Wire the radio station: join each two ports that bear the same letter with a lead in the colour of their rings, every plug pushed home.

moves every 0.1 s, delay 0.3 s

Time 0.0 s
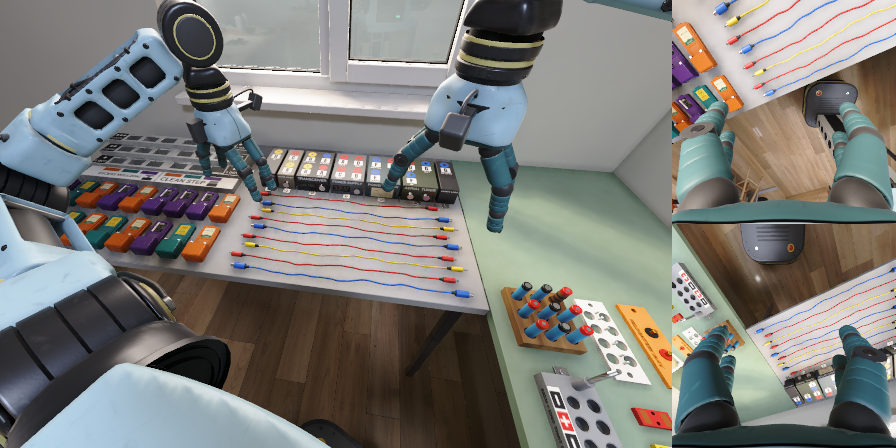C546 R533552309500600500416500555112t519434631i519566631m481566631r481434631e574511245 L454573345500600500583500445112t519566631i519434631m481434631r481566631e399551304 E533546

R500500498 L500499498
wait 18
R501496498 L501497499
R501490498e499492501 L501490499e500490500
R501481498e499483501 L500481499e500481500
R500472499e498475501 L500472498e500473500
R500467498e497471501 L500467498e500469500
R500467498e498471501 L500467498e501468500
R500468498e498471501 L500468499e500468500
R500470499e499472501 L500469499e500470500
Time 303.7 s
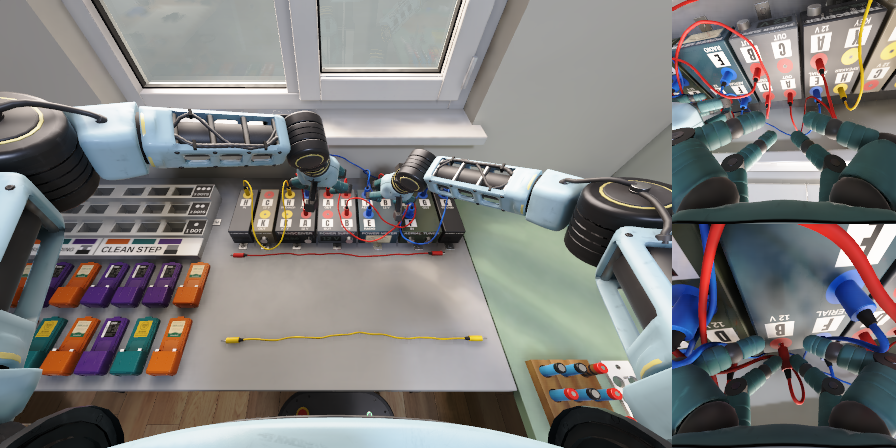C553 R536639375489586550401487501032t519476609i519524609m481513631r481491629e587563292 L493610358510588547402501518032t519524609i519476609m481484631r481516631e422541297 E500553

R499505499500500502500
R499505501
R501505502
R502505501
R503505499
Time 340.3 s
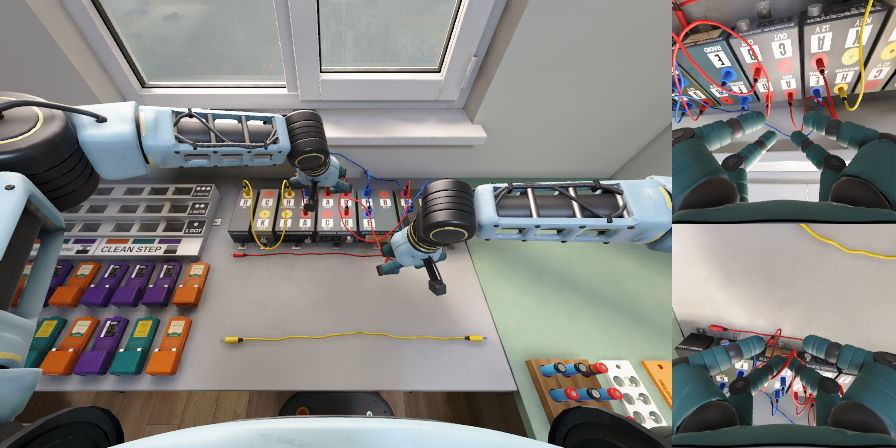C553 R533622311495598520403500476032t519476609i519524609m481507630r481493630e606550280 L493609358510588547402501518032t519524609i519476609m481484631r481516631e422541297 E500553

R468527492
R468526493e467515518
R469524494
R471521495
R475517495
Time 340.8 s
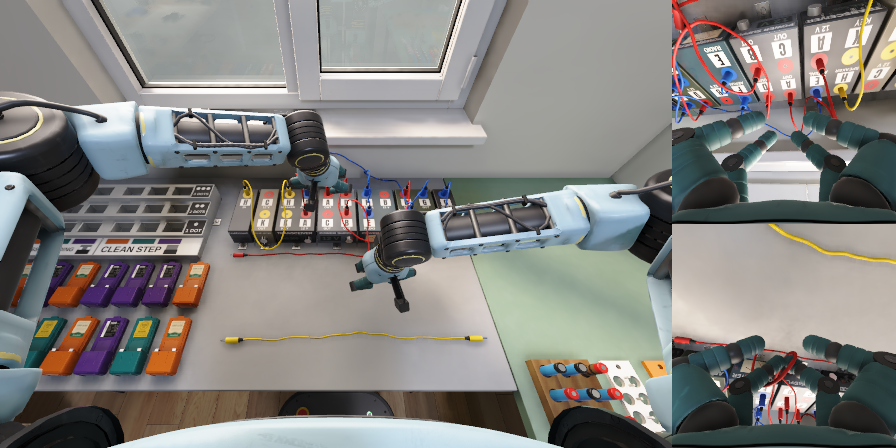C553 R520634308495598520403500476032t519476609i519524609m481507630r481493630e595556288 L493609358510588547402501518032t519524609i519476609m481484631r481516631e422541297 E500553

R482512496
R488508497
hold
hold
R499500499
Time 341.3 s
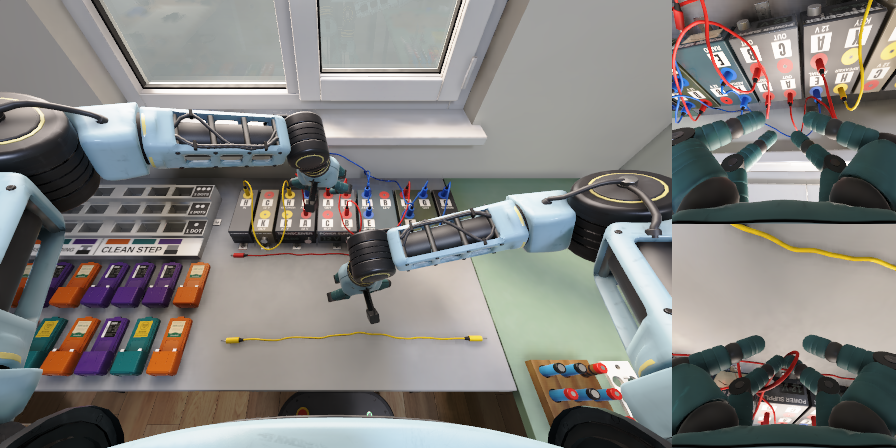C553 R509642306495598520403500476032t519476609i519524609m481507630r481493630e584562293 L493610358510588547402501518032t519524609i519476609m481484631r481516631e422541297 E500553

hold
hold
R502498500
R505495500
R510490502
R514485504
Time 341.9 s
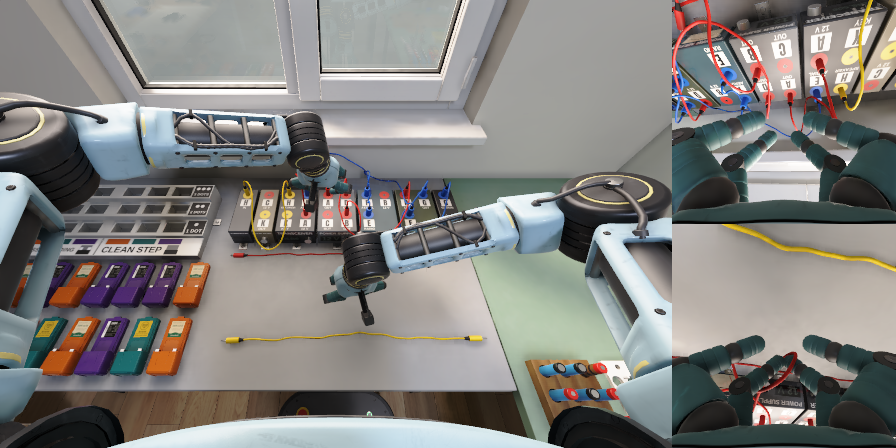C553 R508644306495598520403500476032t519476609i519524609m481507630r481493630e582563294 L493610358510588547402501518032t519524609i519476609m481484631r481516631e422541297 E500553

R518481506
R521479507499500499500
R522478506498500499500
R523477507
R523477506498500499500
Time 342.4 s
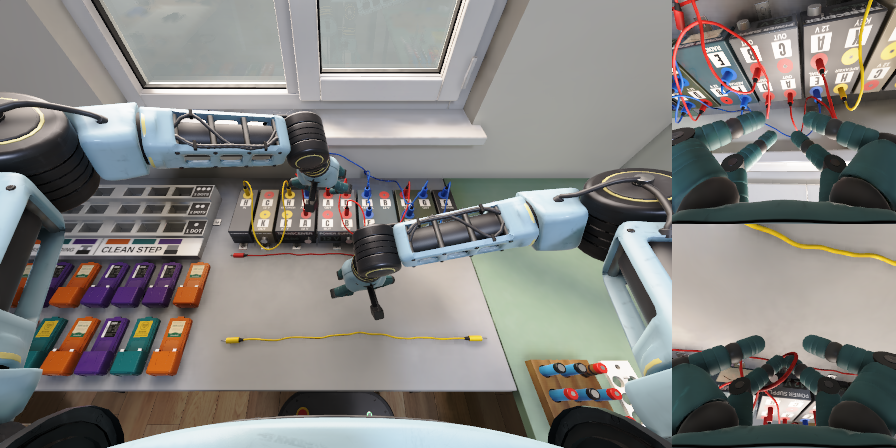C553 R513639308495598520403500476032t519476609i519524609m481507630r481493630e587560293 L493610358510588547402501518032t519524609i519476609m481484631r481516631e422541297 E500553

R523476507498500499500
R523477506497500499500
R523477506
R523477505497500499500
R523477505497500499500
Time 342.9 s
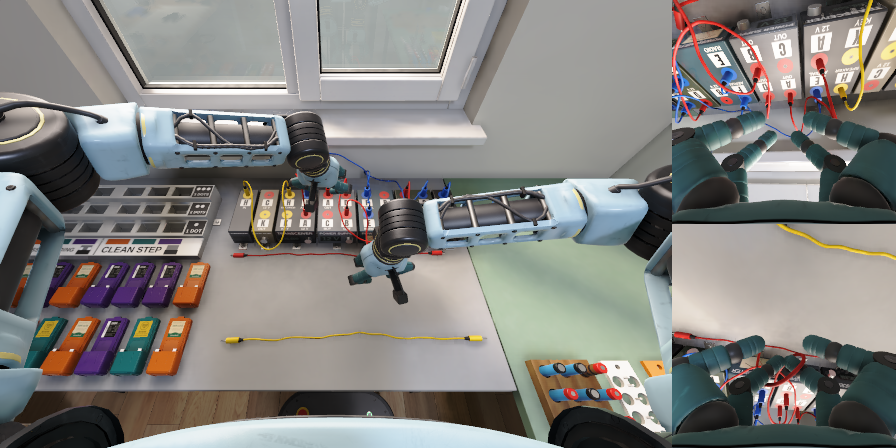C553 R522630311496598517403500476032t519476609i519524609m481507630r481493630e595555288 L493610358510588547402501518032t519524609i519476609m481484631r481516631e422541297 E500553

R523478504497500499500
R524478503e515488485
R524478502498500499500 Le501499500
R525478501497500499500
R525478500497500499500
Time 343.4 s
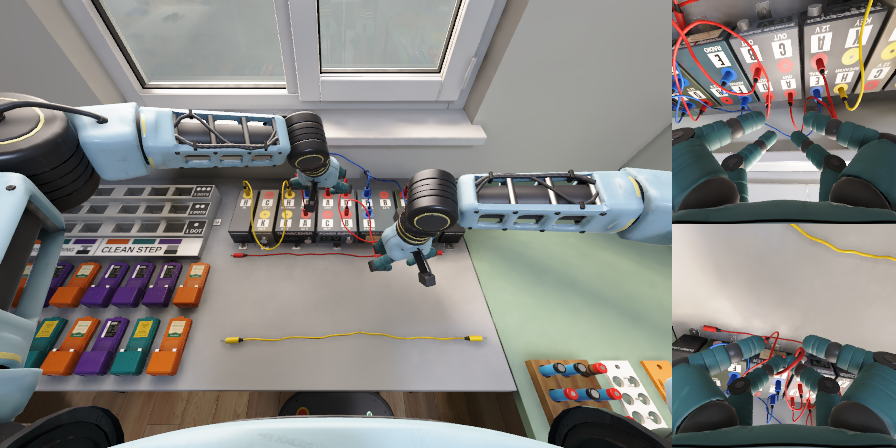C553 R531621313496599513403500476032t519476609i519524609m481507630r481493630e603550282 L493610358510588547402501518032t519524609i519476609m481484631r481516631e422541297 E500553

R525479498497500499500
R525480495497500499500
R525482491
R522489486497500499500
R516495481
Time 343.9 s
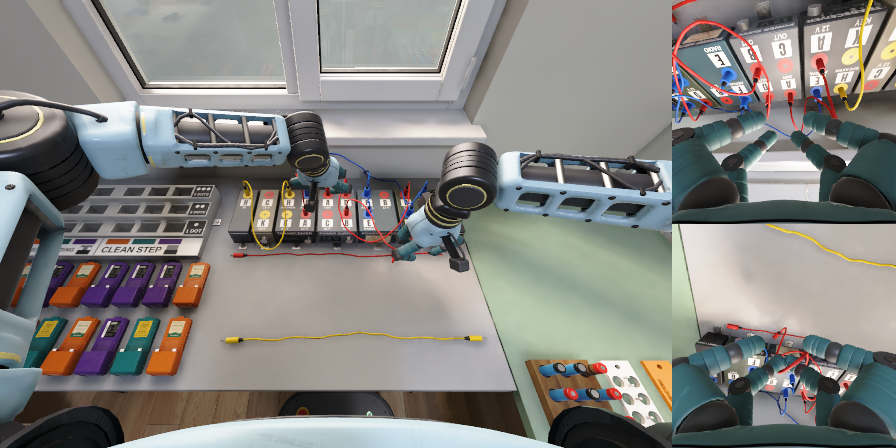C553 R541612314497599510403500476032t519476609i519524609m481507630r481493630e610546275 L493610358510588547402501518032t519524609i519476609m481484631r481516631e422541297 E500553

R505506480497501499500
R494514481497501499500
R486520484497500499500
R481522487497500499500
R479523489497500499500
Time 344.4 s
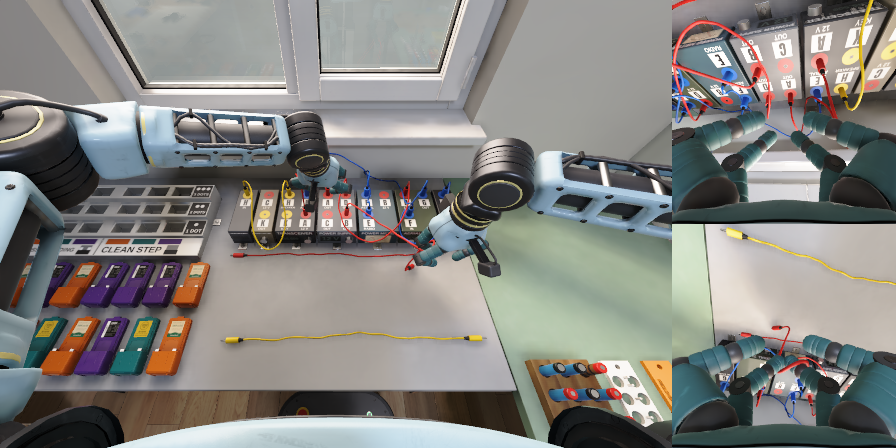C553 R548610308498600507403499476032t519476609i519524609m481507630r481493630e616546268 L493610358510588547402501518032t519524609i519476609m481484631r481516631e422541297 E500553

R478523491498500499500
R477523491498500499500
R477523492498500499500
R476523493497500500500
R476523493
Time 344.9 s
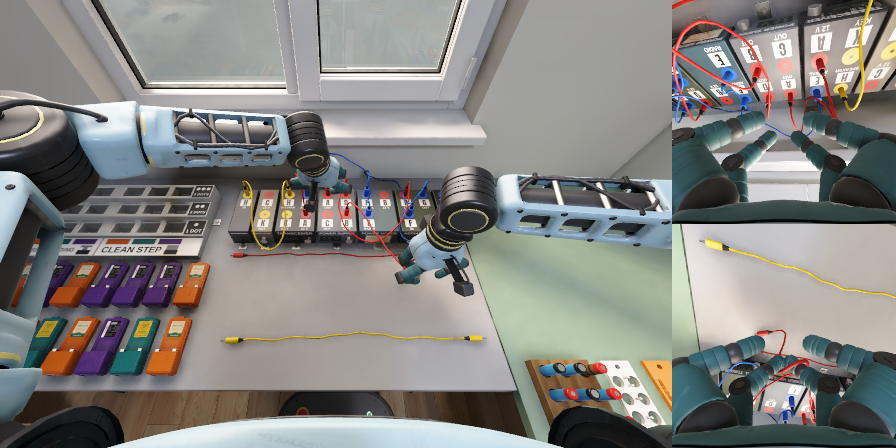C553 R541619303499600503403500476032t519476609i519524609m481507630r481493630e611548274 L493610358510588547402501518032t519524609i519476609m481484631r481516631e422541297 E500553

R476522494498500500500
R476522494498500500500e477510519
R476521495498500500500e474509519
R475521495498500500500
R475521495498500500500
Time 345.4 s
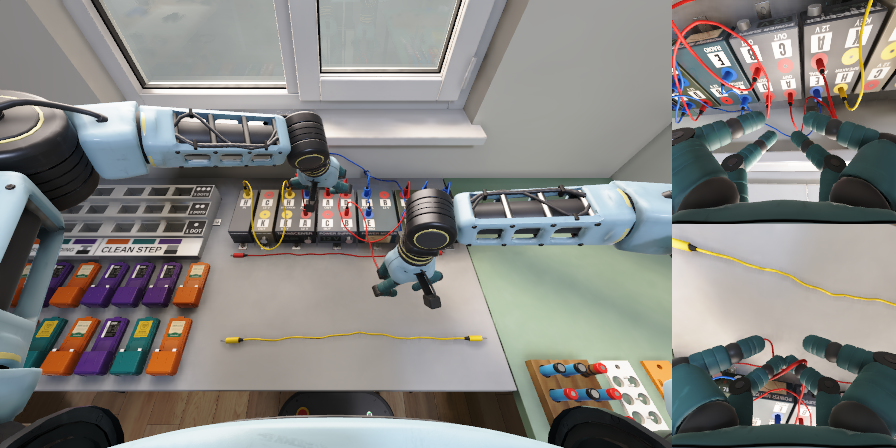C553 R532628301500600499403500476032t519476609i519524609m481507630r481493630e603553282 L493610358510588547402501518032t519524609i519476609m481484631r481516631e422541297 E500553

R474521495498500500500
R474519496
R475518496499499500500
R477515497
R481513497
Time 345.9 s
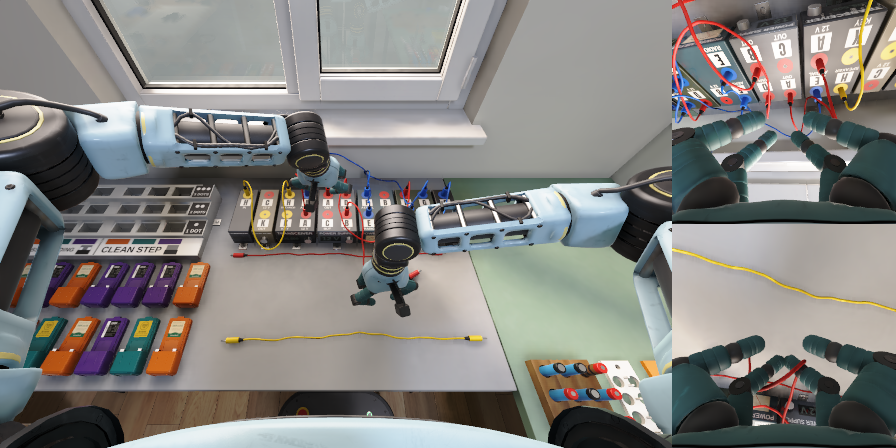C553 R522637299501600496403500477032t519476609i519524609m481507630r481493630e593557289 L493610358510588547402501518032t519524609i519476609m481484631r481516631e422541297 E500553

R486509498500500500500
R490506498
hold
R497501499
hold
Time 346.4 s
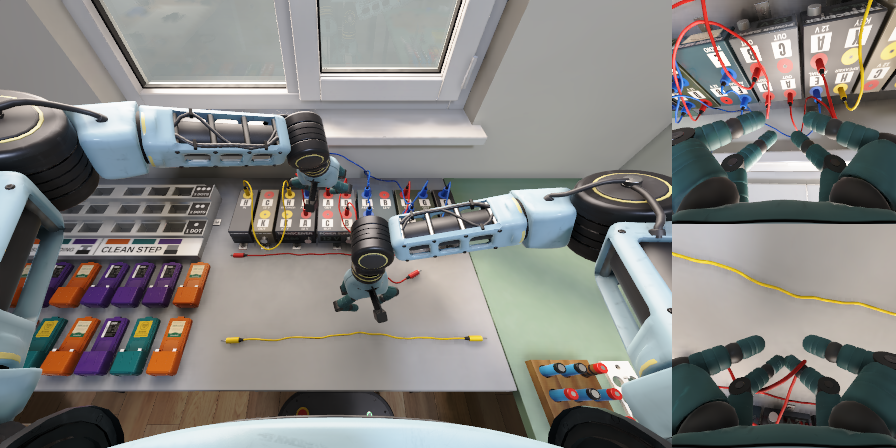C553 R514643299501600495403500476032t519476609i519524609m481507630r481493630e585562293 L493610358510588547402501518032t519524609i519476609m481484631r481516631e422541297 E500553

hold
hold
Rm500516501r500485501
Rm500519503r500481503
Rm500527505r500473505
Rm500527503r500473503
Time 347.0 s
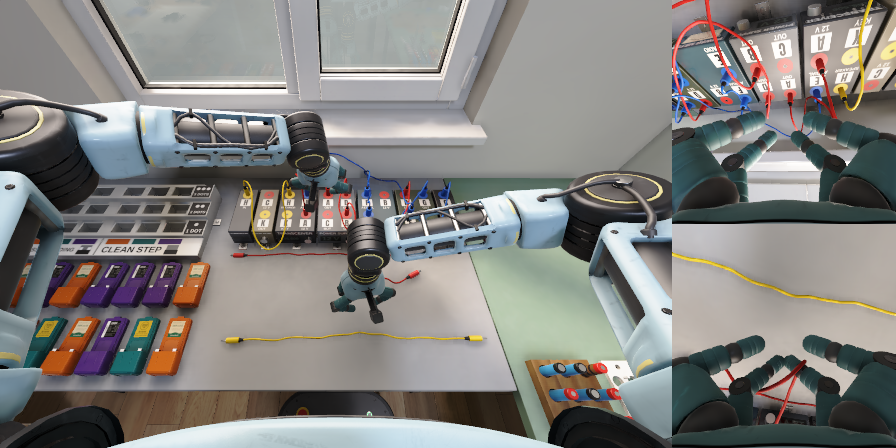C553 R513643299501600495403500476032t519476609i519524609m481507630r481493630e583562294 L493610358510588547402501518032t519524609i519476609m481484631r481516631e422541297 E500553

Rm500527500r500473500
Rm500526497r500474497
Rm500521497r500479497
hold
hold
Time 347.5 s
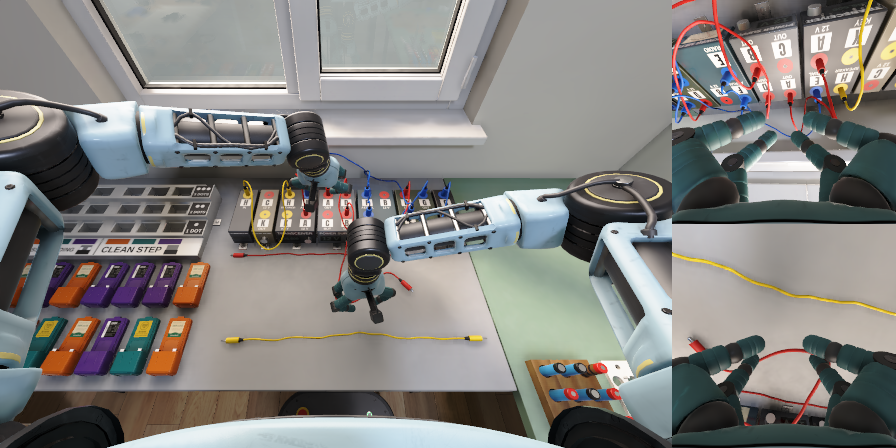C553 R513643299501600495403500476032t519476609i519524609m481542634r481458634e583562294 L493610358510588547402501518032t519524609i519476609m481484631r481516631e422541297 E500553

Rm500503499
hold
hold
hold
R500495499
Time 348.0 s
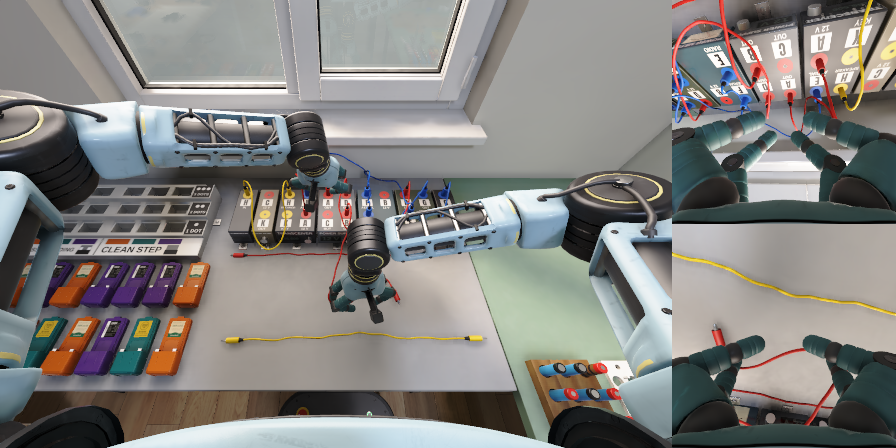C553 R513643299501600495403500476032t519476609i519524609m481558631r481441632e583562294 L493610358510588547402501518032t519524609i519476609m481484631r481516631e422541297 E500553

R500490499
R500479499
R500469500
R500461500
R500458500e506478500
R500460500
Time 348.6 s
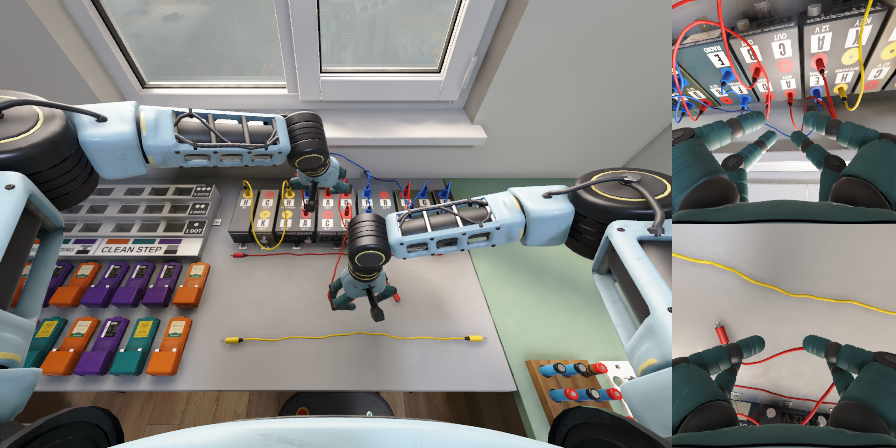C553 R513640299501600495403500476032t519476609i519524609m481559631r481441631e584561294 L493610358510588547402501518032t519524609i519476609m481484631r481516631e422541297 E500553

R499465500
R499474499
R500482499
R500490499
hold
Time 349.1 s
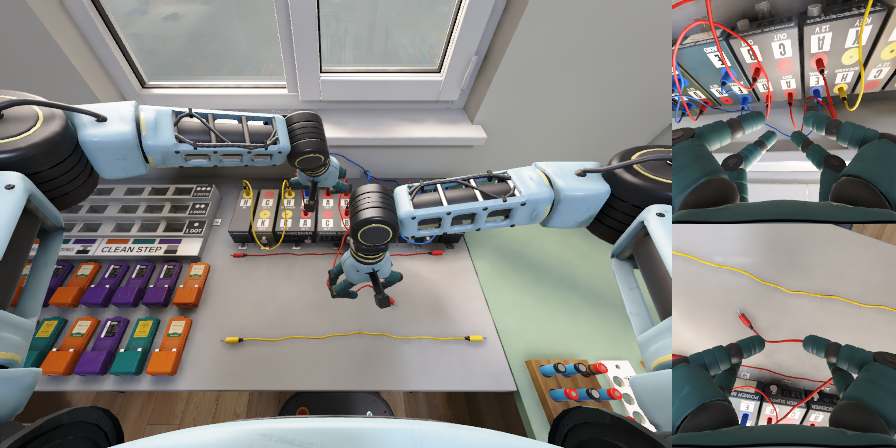C553 R513624299501600495403500476032t519476609i519524609m481559631r481441631e586553293 L493610358510588547402501518032t519524609i519476609m481484631r481516631e422541297 E500553

hold
hold
hold
Rm500487501r500512501
Rm500473503r500527503
Rm500473502r500527502
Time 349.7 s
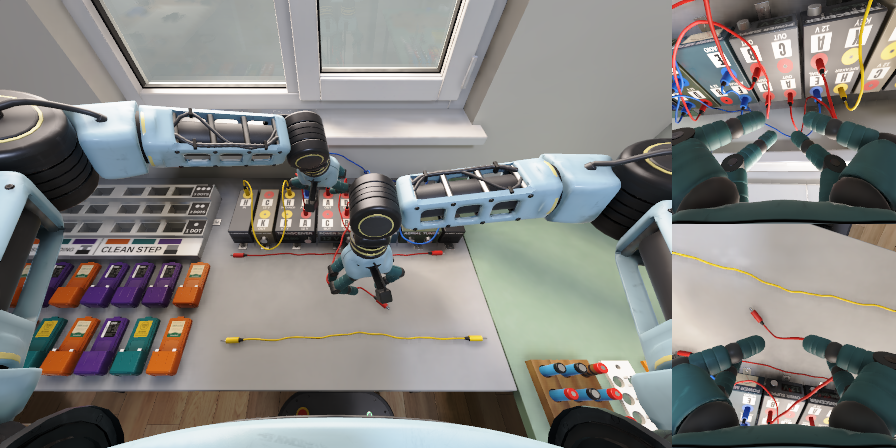C553 R513621299501600495403500476032t519476609i519524609m481559631r481441631e586551293 L493610358510588547402501518032t519524609i519476609m481484631r481516631e422541297 E500553

Rm500473499r500527500
Rm500478497r500523497
hold
hold
hold
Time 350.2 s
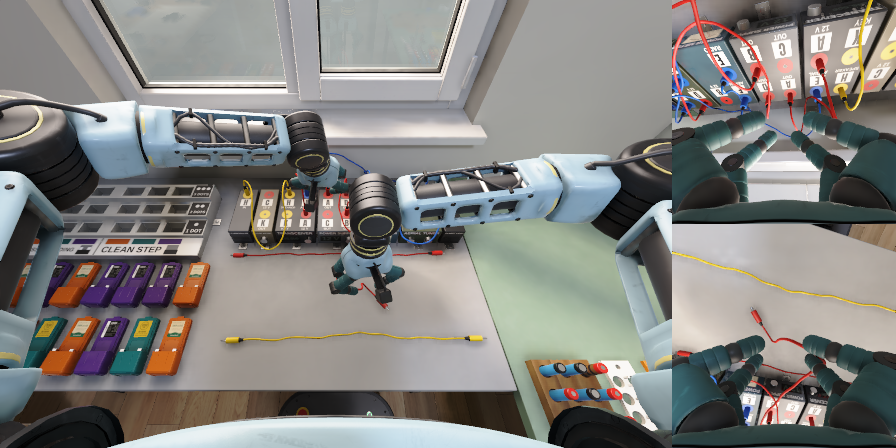C553 R513621299501600495403500476032t519476609i519524609m481529633r481470634e586551293 L493610358510588547402501518032t519524609i519476609m481484631r481516631e422541297 E500553

Rm500498500
hold
hold
hold
R502502499499501500500
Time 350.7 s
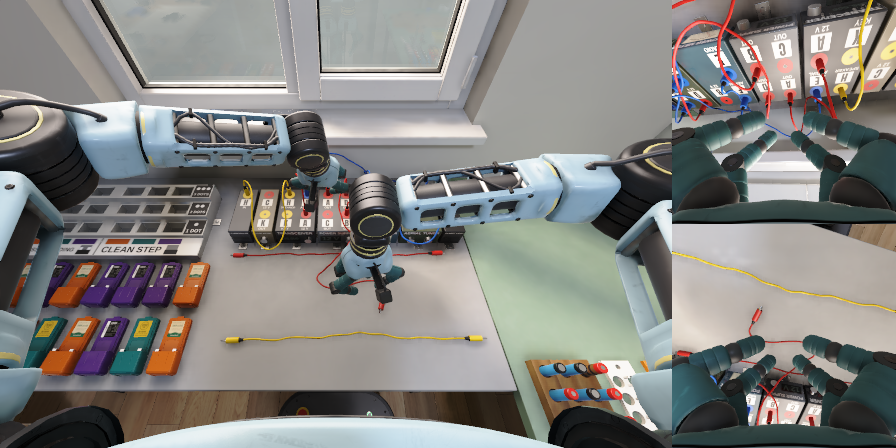C553 R513621299501600495403500476032t519476609i519524609m481517631r481483631e586551293 L493610358510588547402501518032t519524609i519476609m481484631r481516631e422541297 E500553

R505505499497502500500
R510511501490505500500
R513515502482509501500
R516518504475513501500
R517519505470515501500
R518520506468516501500
R517521506467517501500
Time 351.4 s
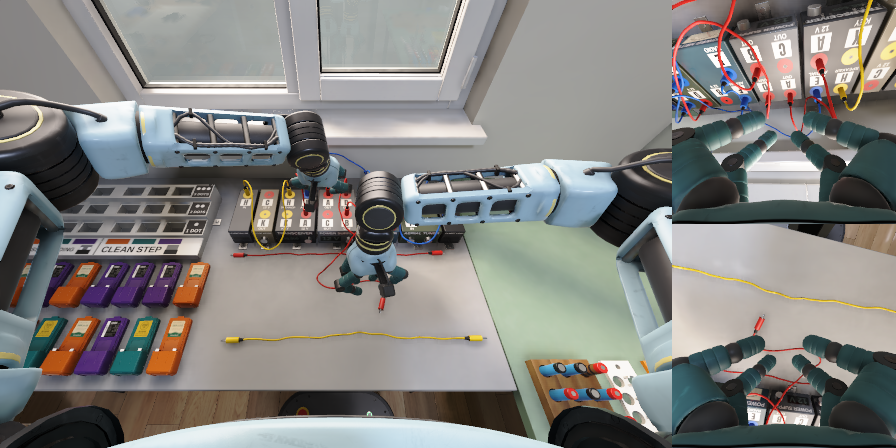C553 R516624300500598483402497482032t519476609i519524609m481517631r481483631e588554293 L493610358510588547402501518032t519524609i519476609m481484631r481516631e422541297 E500553

R517521506467517502500
R517522506467517501500e487527500
R516523506468517501500e483527500
R515524506469516501500
R512523505473514501500
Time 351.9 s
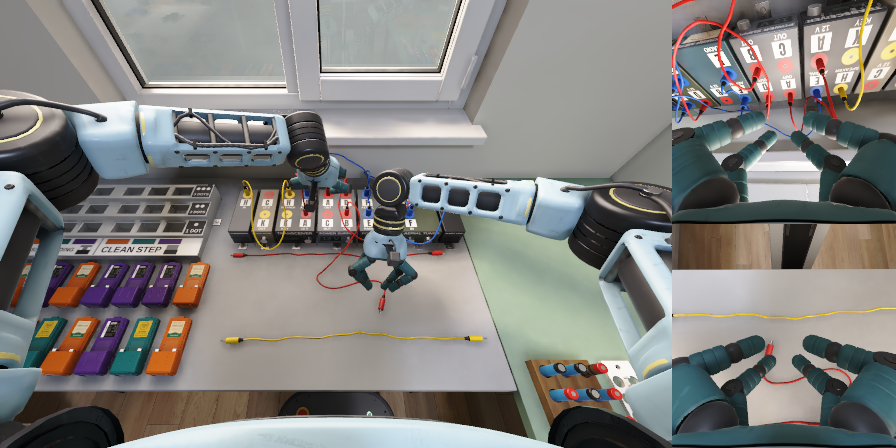C553 R522632301490581442401493507032t519476609i519524609m481517631r481483631e588564291 L493610358510588547402501518032t519524609i519476609m481484631r481516631e422541297 E500553

R510522503479512501500
R506518502487508500500
R504513500493504500500
hold
hold
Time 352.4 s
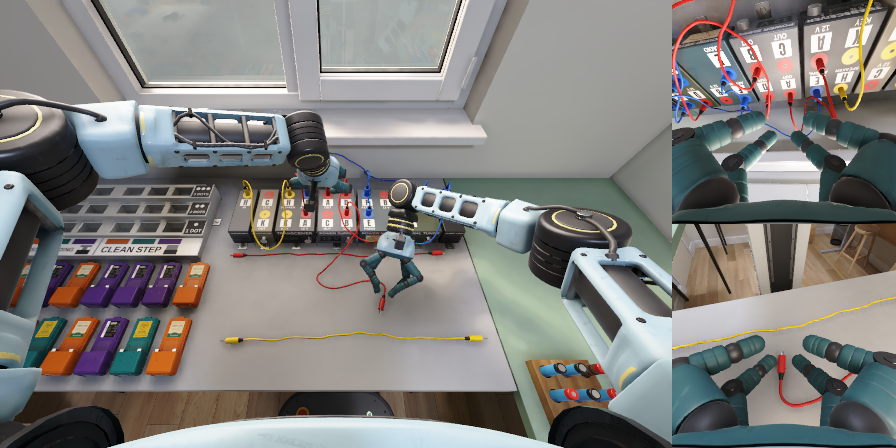C553 R527641303475553419404499529032t519476609i519524609m481517631r481483631e580575291 L493610357510588547402501518032t519524609i519476609m481484631r481516631e422541297 E500553

R500501499
hold
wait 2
Rm500498500r500502500
hold
hold
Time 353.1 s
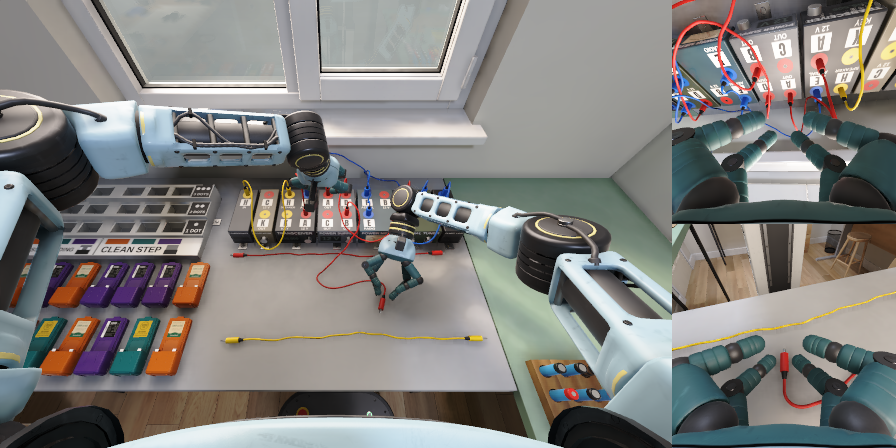C553 R528644303473550418405500531032t519476609i519524609m481516631r481484631e577579290 L493610358510588547402501518032t519524609i519476609m481484631r481516631e422541297 E500553

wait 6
R499502497
R499506495
R499512494500501500500
R499517495
R499519496
R499517497
R500513498
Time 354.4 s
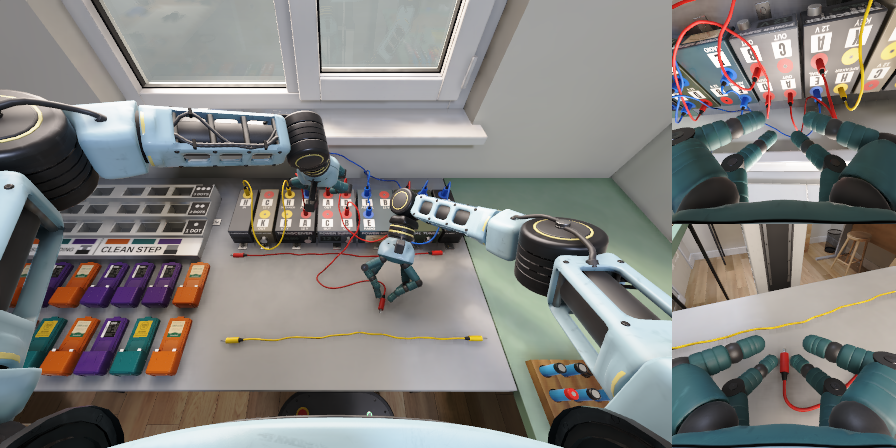C553 R528646302473550418405500531032t519476609i519524609m481515631r481485631e577580290 L493610358510588547402501518032t519524609i519476609m481484631r481516631e422541297 E500553

R500509498
hold
hold
hold
Rm500501500
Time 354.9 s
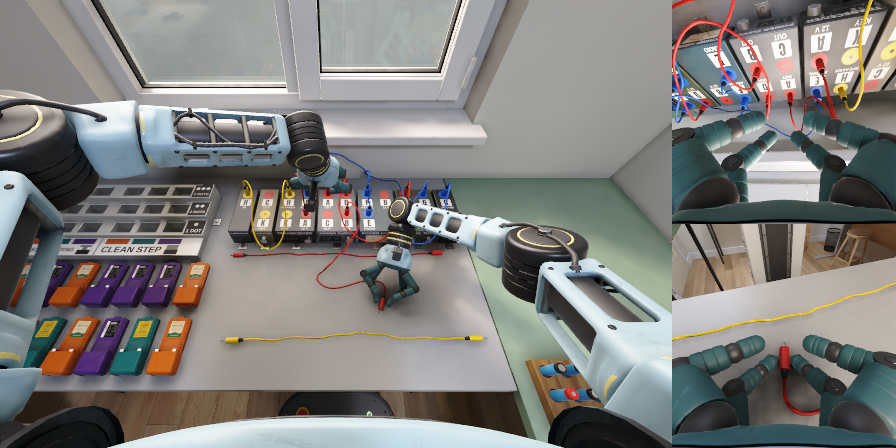C553 R528652302472550418405500532032t519476609i519524609m481515631r481485631e573583289 L493610358510588547402501518032t519524609i519476609m481484631r481516631e422541297 E500553

hold
Rr500499500
Rm500484496r500516496
Rm500483495r500517495
Rm500485496r500515496
Rm499487496r499513496
Rm499487496r499513496
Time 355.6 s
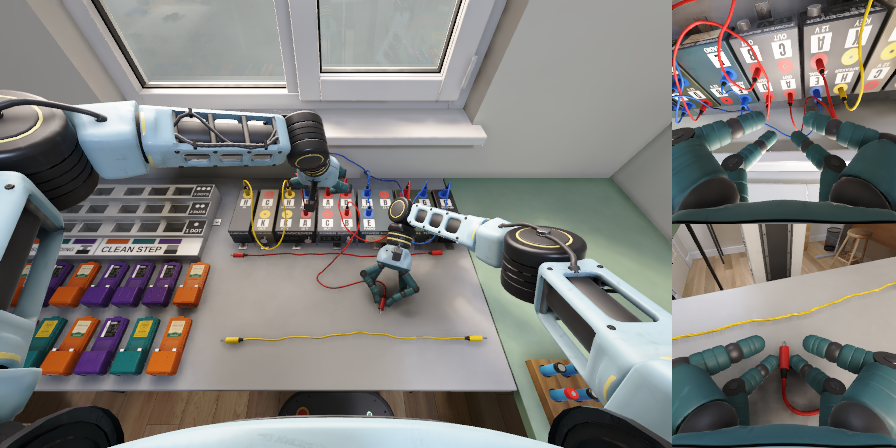C553 R528652302472550418405500532032t519476609i519524609m481512631r481488631e573584289 L493610358510588547402501518032t519524609i519476609m481484631r481516631e422541297 E500553

Rm499488495r499513495
Rm499488495r498512495
Rm499488495r498512495
Rm499488495r498512495
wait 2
R499498498
R499496498
R500490499
R501485501
R502482503
R502482504
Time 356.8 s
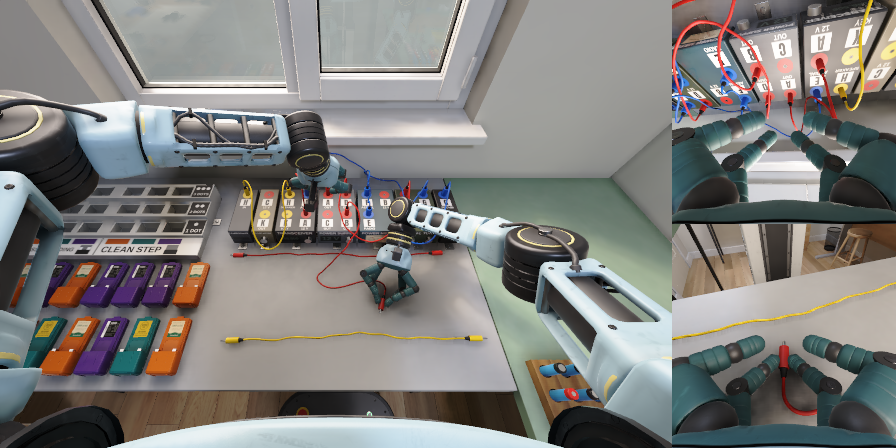C553 R528651302472550418405500532032t519476609i519524609m481511632r481488632e573583289 L493610358510588547402501518032t519524609i519476609m481484631r481516631e422541297 E500553

R502485504
R501489503e499493504
hold
hold
hold
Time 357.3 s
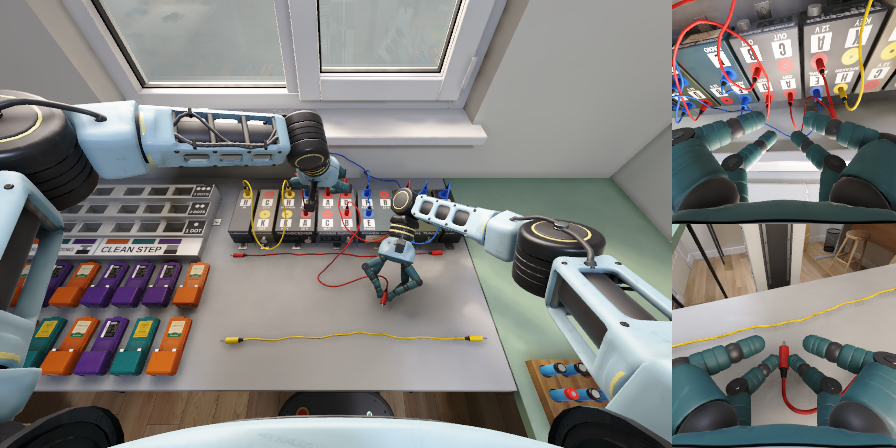C553 R528645303472550418405500532032t519476609i519524609m481511632r481488632e576581290 L493610358510588547402501518032t519524609i519476609m481484631r481516631e422541297 E500553

hold
R501492500
R502484503502499500500
R504470512507498500500
R505459522513495501500
R506452532522492501500
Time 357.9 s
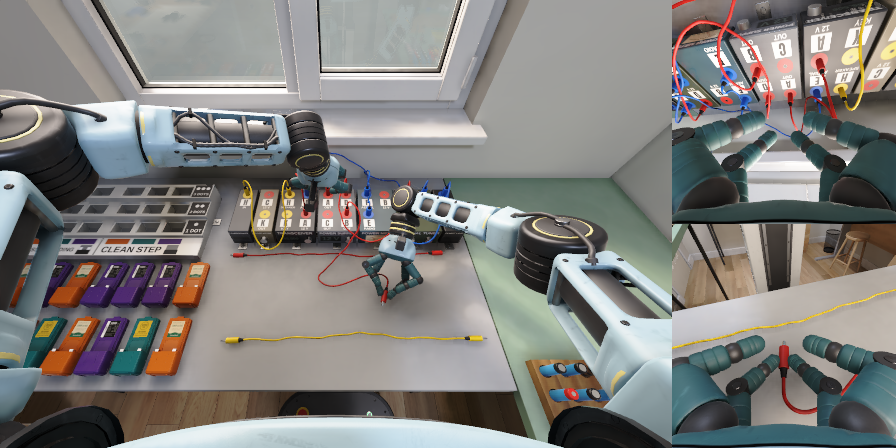C553 R528644304472550418405500532032t519476609i519524609m481511632r481488632e577579291 L493610358510588547402501518032t519524609i519476609m481484631r481516631e422541297 E500553

R507452539529489501500e514459507
R506454544533487501500e511457506
R507458547535486501500e508459505
R507462550536486502500
R507465552536486502500
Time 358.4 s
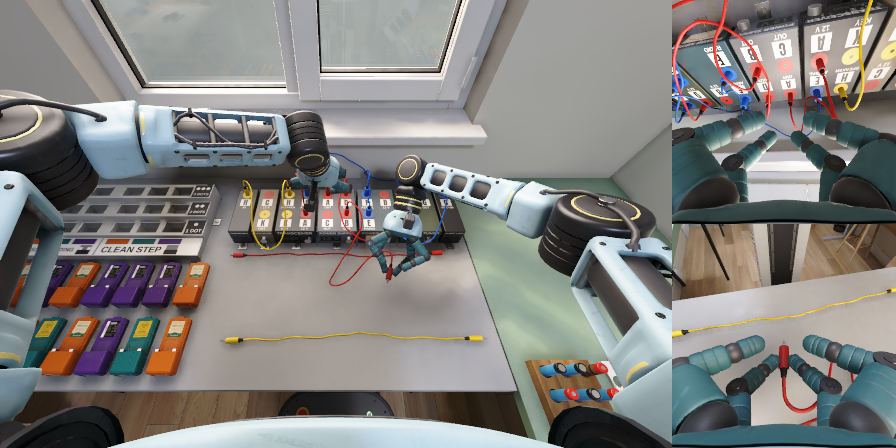C553 R530630313478566428403493524032t519476609i519524609m481511632r481488632e583568292 L493610358510588547402501518032t519524609i519476609m481484631r481516631e422541297 E500553

R507469554536486502500
R508473557537486501500
R508478559537486501500e504483499
R508485561537486501500e504487498
R507496563537486502500
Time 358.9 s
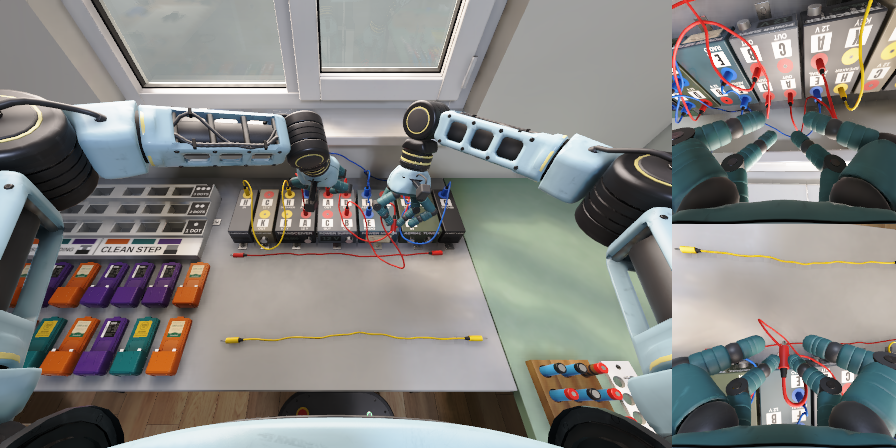C553 R534616335486592464401485500032t519476609i519524609m481511632r481488632e586554293 L493610358510588547402501518032t519524609i519476609m481484631r481516631e422541297 E500553

R507510562537486502500
R507529556537487502500
R506545547536488502500
R504555533530489501500
R502556520523492501500e502528496
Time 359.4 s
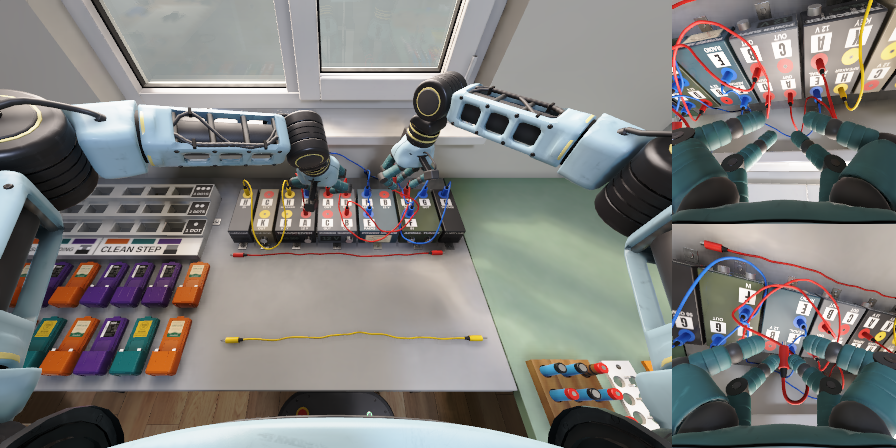C553 R537611361487599510404490474032t519476609i519524609m481511632r481488632e588550292 L493609358510588547402501518032t519524609i519476609m481484631r481516631e422541297 E500553

R500545509514495501500
R499532503508497501500
R499519500
R500511499
hold
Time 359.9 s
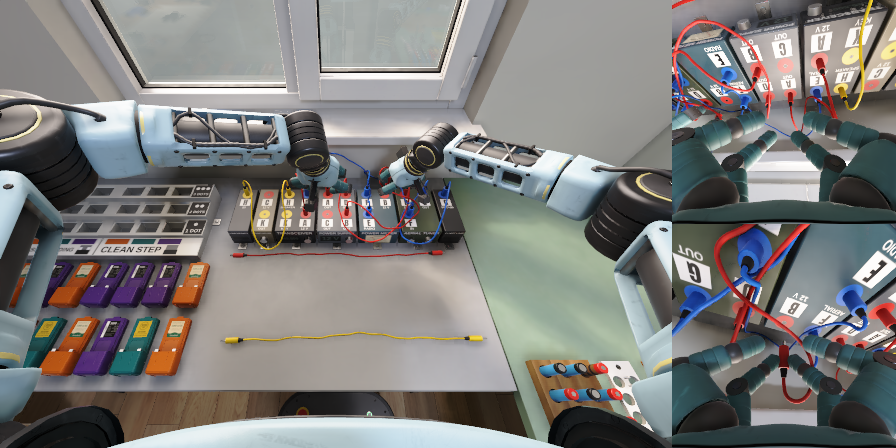C553 R538630375482588543409501459032t519476609i519524609m481511632r481488632e590560290 L493610357510588547402501518032t519524609i519476609m481484631r481516631e422541297 E500553

R500503498
hold
hold
hold
hold
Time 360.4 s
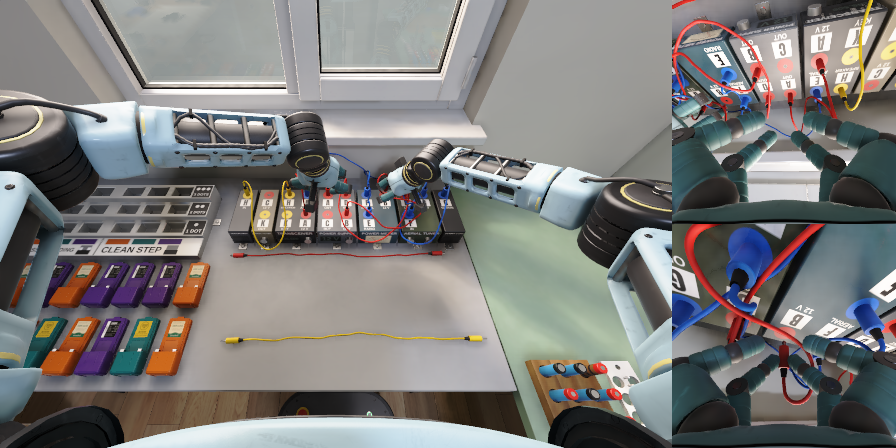C553 R538635376481587546409502458032t519476609i519524609m481511632r481488632e590563290 L493610357510588547402501518032t519524609i519476609m481484631r481516631e422541297 E500553

R499503498501500501500
R499506498
R499509498501500502500
R500509498
R500508497
R500505497
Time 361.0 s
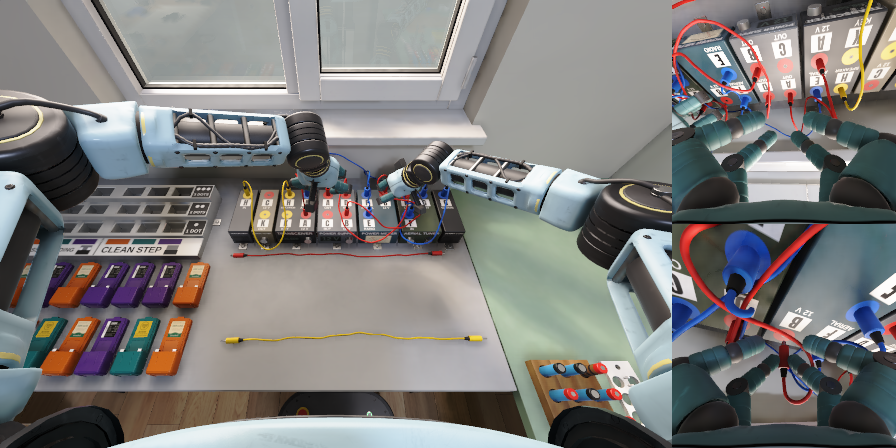C553 R538636376480586546409502458032t519476609i519524609m481511632r481488632e590563290 L493610357510588547402501518032t519524609i519476609m481484631r481516631e422541297 E500553

R499503497
R498503499
R498502501
R499502502
R501502501
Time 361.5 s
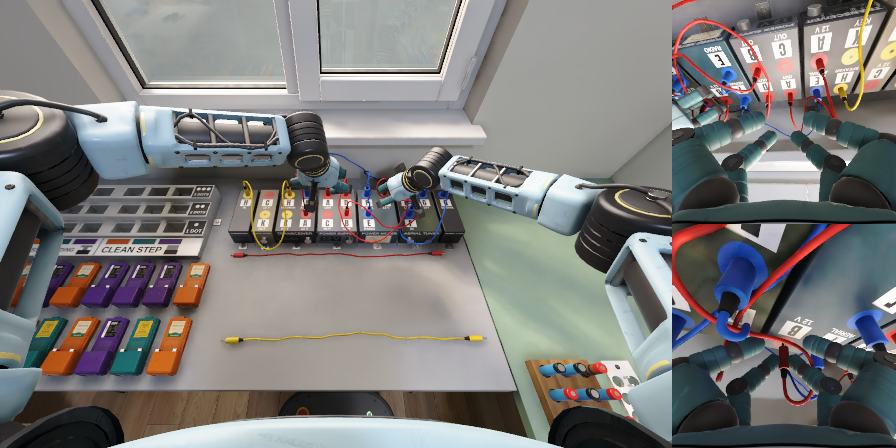C553 R538639375479586547409501458032t519476609i519524609m481511632r481488632e590565290 L493610358510588547402501518032t519524609i519476609m481484631r481516631e422541297 E500553

R502502499
hold
R500502498
hold
hold
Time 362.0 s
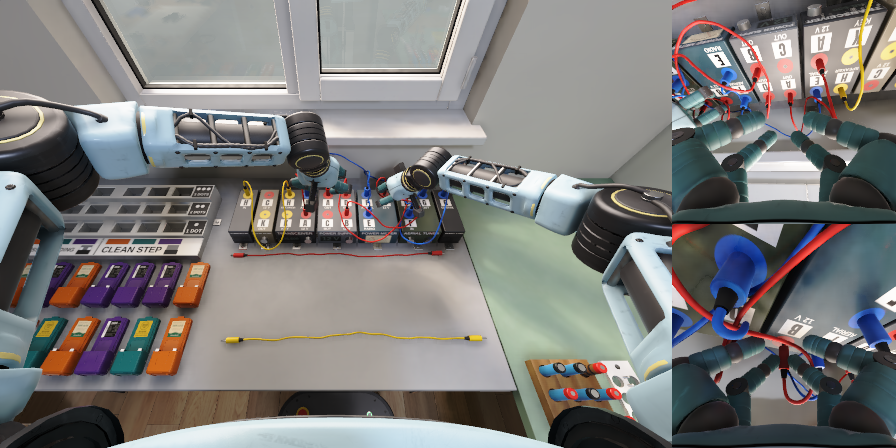C553 R538639376479586547409501458032t519476609i519524609m481511632r481488632e590565290 L493610358510588547402501518032t519524609i519476609m481484631r481516631e422541297 E500553

hold
hold
hold
R501502498500500500500
R501503497
